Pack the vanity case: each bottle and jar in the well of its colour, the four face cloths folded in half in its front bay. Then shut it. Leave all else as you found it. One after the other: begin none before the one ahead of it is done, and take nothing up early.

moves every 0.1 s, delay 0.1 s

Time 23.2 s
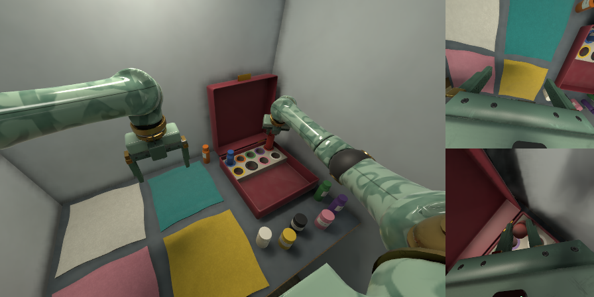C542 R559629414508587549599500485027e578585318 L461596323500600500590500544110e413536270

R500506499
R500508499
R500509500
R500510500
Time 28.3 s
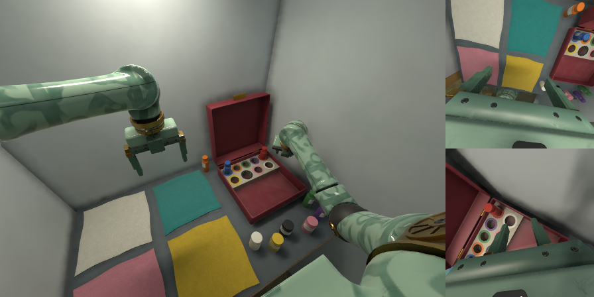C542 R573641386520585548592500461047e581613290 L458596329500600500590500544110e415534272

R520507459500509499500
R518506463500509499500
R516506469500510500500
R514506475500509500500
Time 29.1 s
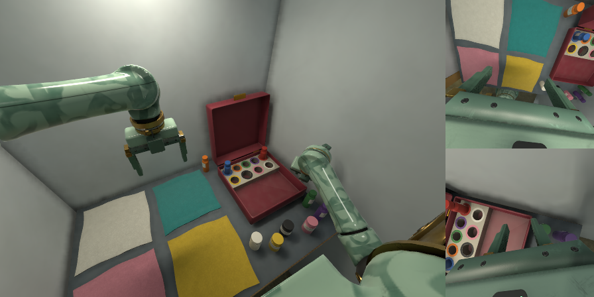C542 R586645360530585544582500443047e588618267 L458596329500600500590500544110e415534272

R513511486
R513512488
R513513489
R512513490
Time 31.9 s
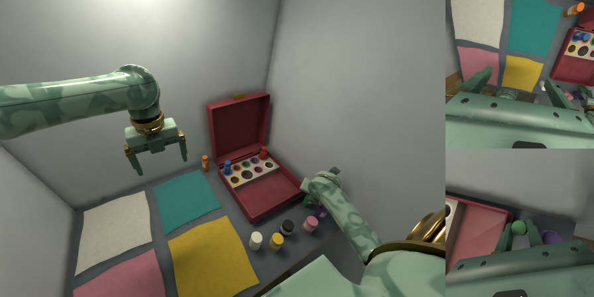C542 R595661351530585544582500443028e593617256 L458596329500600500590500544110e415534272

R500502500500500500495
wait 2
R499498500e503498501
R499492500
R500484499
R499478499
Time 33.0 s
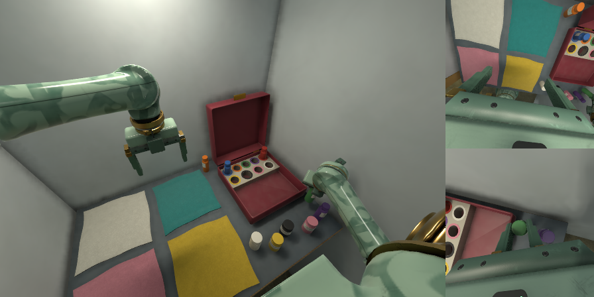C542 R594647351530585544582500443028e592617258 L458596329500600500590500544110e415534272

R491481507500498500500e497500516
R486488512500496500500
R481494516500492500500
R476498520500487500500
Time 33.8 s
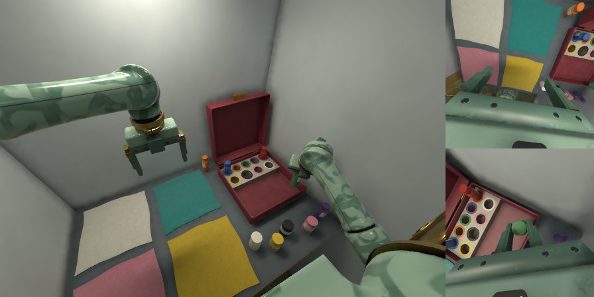C542 R574639367518585550595499468027e588616277 L458596329500600500590500544110e415534272

R459499534501482501500
R459499533501482501500
R459500533500482501500
R458500534500482500500
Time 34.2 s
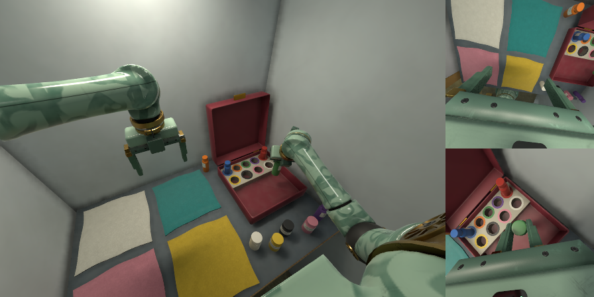C542 R557639382503585553600500494027e582612291 L458596329500600500590500544110e415534272

R459499533501482500500
R463499530501483501500
R472500521501485501500
R481500513501488501500
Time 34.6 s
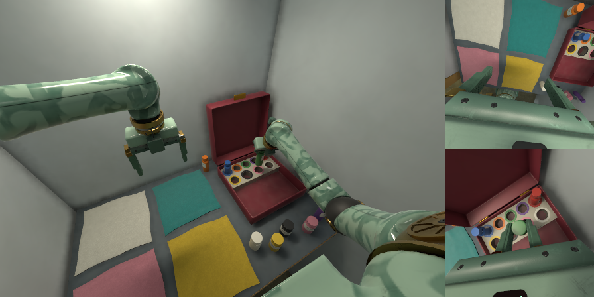C542 R541638395490585551598500520027e575607303 L458596329500600500590500544110e415534272

R486502511500492501500
R487504512500496500500
R487508513
R488512513501499500500
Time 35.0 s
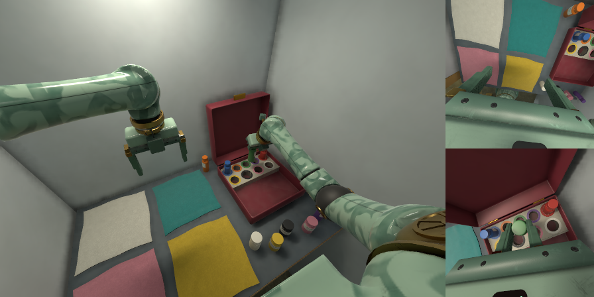C542 R534640401484585550595500530027e569604307 L458596329500600500590500544110e415534272

R492515511
R495516509
R498514505
R499512501
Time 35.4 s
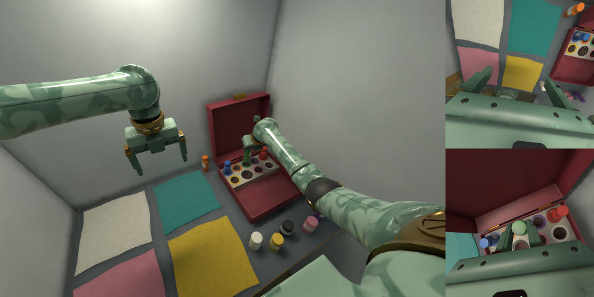C542 R531646406484585550595500530027e565603310 L458596329500600500590500544110e415534272

R500507500
R500503500
hold
hold
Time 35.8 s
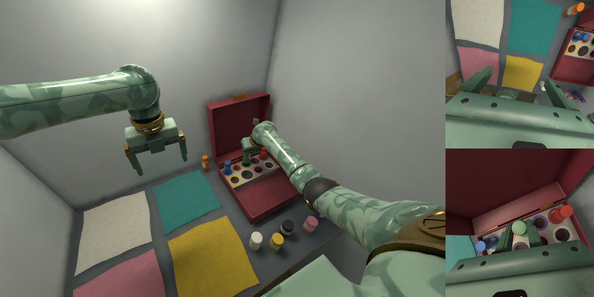C542 R531648406484585551595500530027e565603310 L458596329500600500590500544110e415534272

R500502498
R500504498
R501506498
R501506498
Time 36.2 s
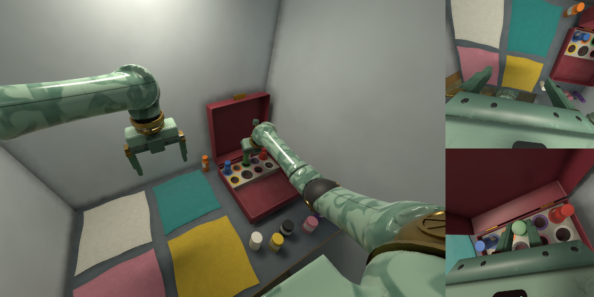C542 R531650405484585551595500530027e565603309 L458596329500600500590500544110e415534272

R500505498
R500505498
R500506499
R500506499
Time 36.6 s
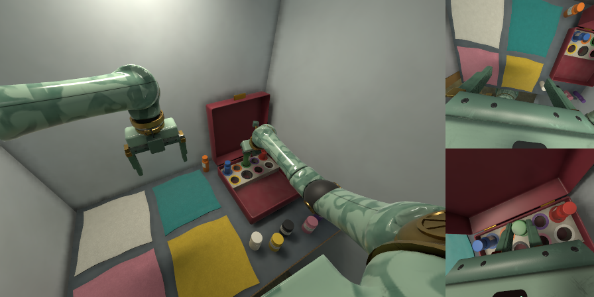C542 R531652405484585551595500530027e565604309 L458596329500600500590500544110e415534272

R500506499
R501506499
R500507500
R500509500
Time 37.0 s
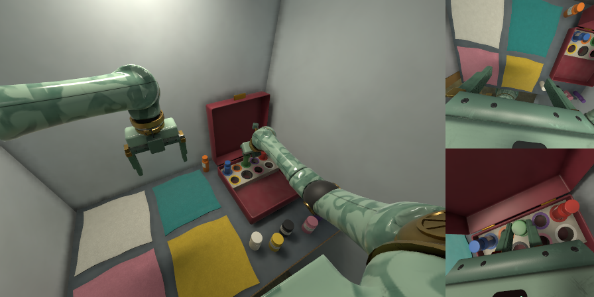C542 R531654405484585551595500530027e564604309 L458596329500600500590500544110e415534272

R500510500
R500511499
R500510499
R500509499
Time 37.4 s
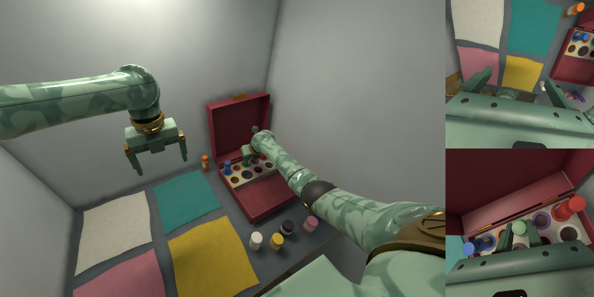C542 R531659405484585551595500530027e563604309 L458596329500600500590500544110e415534272

hold
hold
R500501500500500500517
hold
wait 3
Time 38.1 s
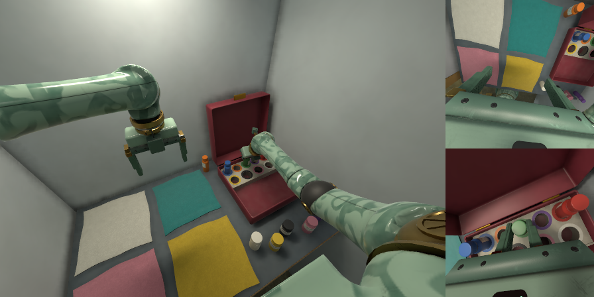C542 R531660405484585551595500530027e563604309 L458596329500600500590500544110e415534272

hold
hold
hold
R500495498
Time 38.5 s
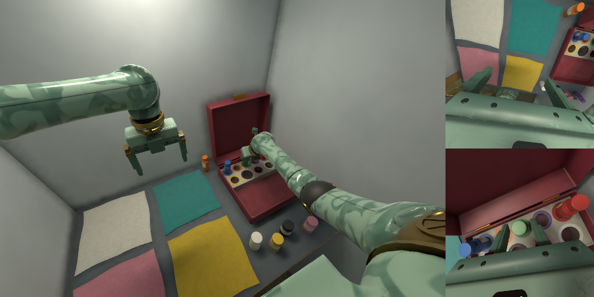C542 R531660405484585551595500530044e563604309 L458596329500600500590500544110e415534272

R501490497
R502486495
R503483493
R506482491
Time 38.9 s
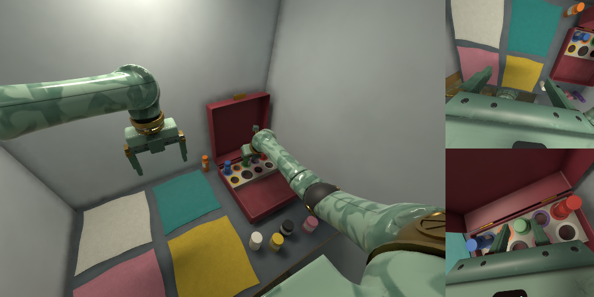C542 R532653403484585551595500530044e566605307 L458596329500600500590500544110e415534272

R508485489
R509491489499502500500
R512496489499505500500
R516499485500509500500
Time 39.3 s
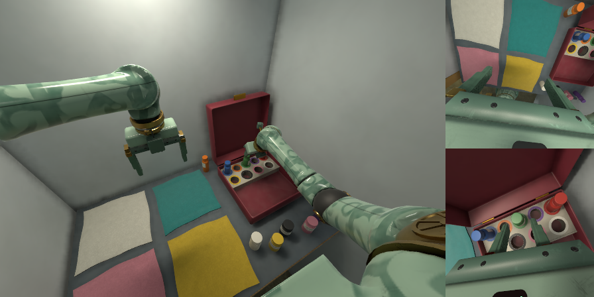C542 R536649398486585551596500527044e571607303 L458596329500600500590500544110e415534272

R521500480500512500500
R529500473500514500500
R535500468500515500503
R538500466500516500500
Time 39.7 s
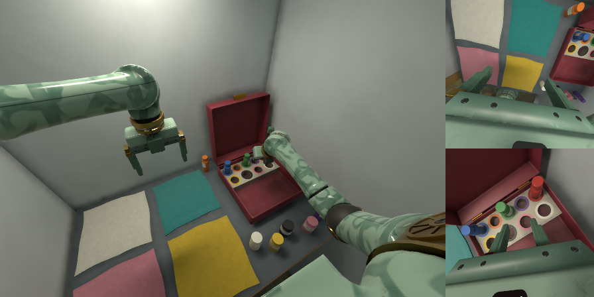C542 R548648387496585553600500507048e580612292 L458596329500600500590500544110e415534272

R539500465500517500500
R539501464499517500500
R539501463499516500500e518504467
R539501463500516500500e516503466
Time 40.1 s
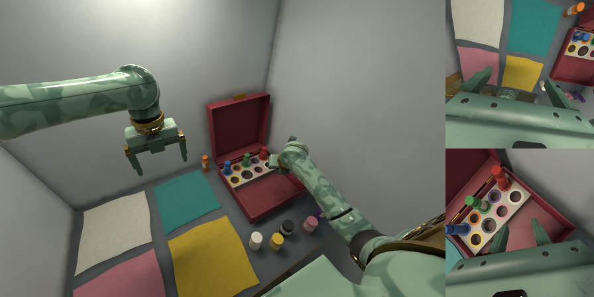C542 R565647372509585552599501483047e588615277 L458596329500600500590500544110e415534272

R539500464500517499500e512503466
R539500463499517499500
R538501464499517500503
R535501467500517500500
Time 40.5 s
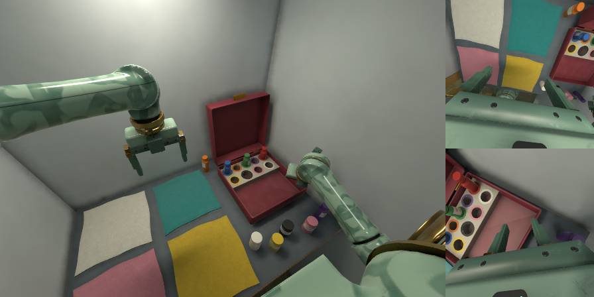C542 R583647354522585548590501457050e593617262 L458596329500600500590500544110e415534272

R530501472500515499500
R522502480499513499500
R514502486499511499500
R513502488500507500500
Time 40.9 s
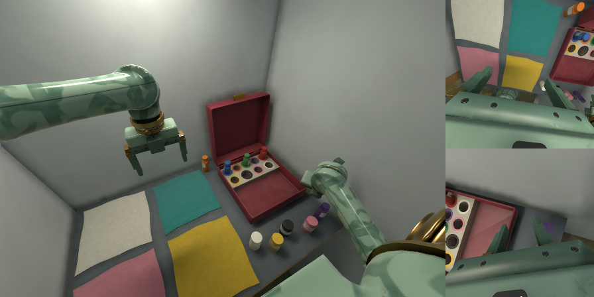C542 R591647347531585543582500442050e591618254 L458596329500600500590500544110e415534272

R515504485
R515506484e512493483
R515508484
R514511486
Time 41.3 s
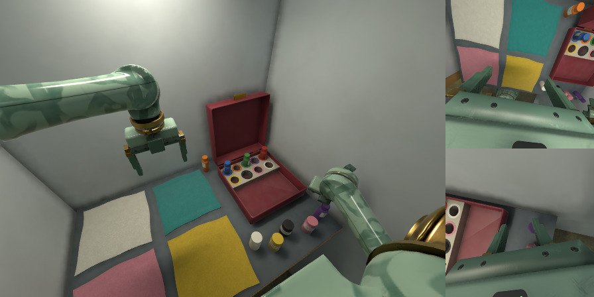C542 R597648340531585543580501440050e595615247 L458596329500600500590500544110e415534272

R512513488
R508512491
R504509495
R501506498
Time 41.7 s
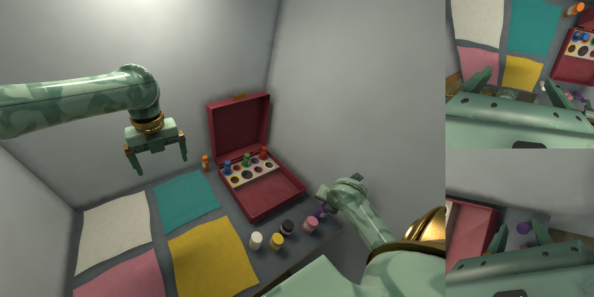C542 R601653337531585543580500441050e597614242 L458596329500600500590500544110e415534272

R500504499
R500503499
hold
hold
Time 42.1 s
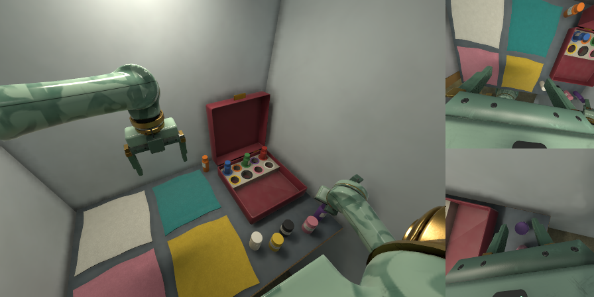C542 R601654336531585543580500441050e597613241 L458596329500600500590500544110e415534272

hold
R501505500500500500496
R501510501500500500495
R501513501
R501514500
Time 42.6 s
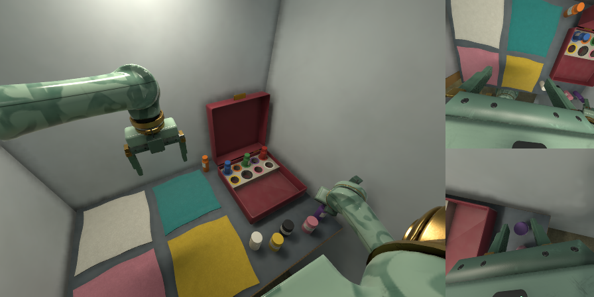C542 R602656337531585543580500441045e596614241 L458596329500600500590500544110e415534272

R500513500
R500511499
hold
R500503500
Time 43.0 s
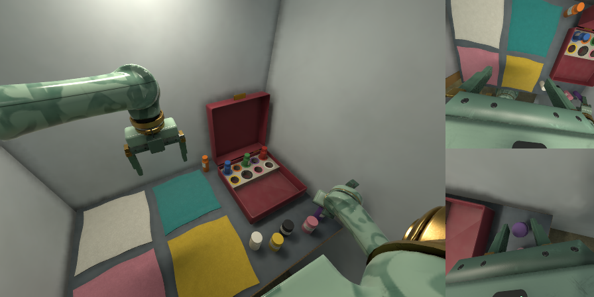C542 R602661337531585543580500441045e596614241 L458596329500600500590500544110e415534272

R500501500
R500501500500500500495
hold
R500501500500500500495
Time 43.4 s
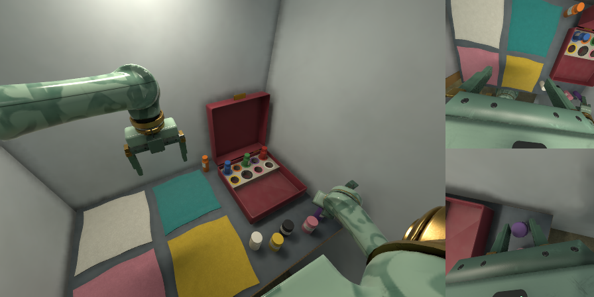C542 R602661337531585543580500441040e596614241 L458596329500600500590500544110e415534272

hold
R500501499500500500495
hold
R500501500500500500495
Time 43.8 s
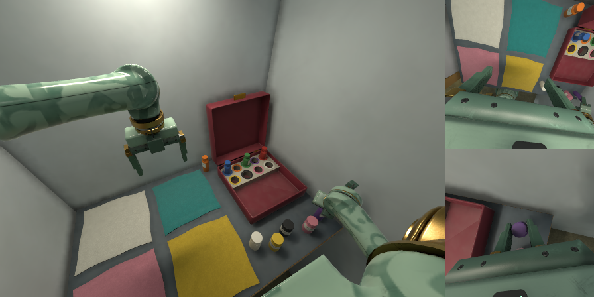C542 R602661337531585543580500441030e596614241 L458596329500600500590500544110e415534272

R500501500
hold
hold
R500497499500500500495
R500491499e503497501
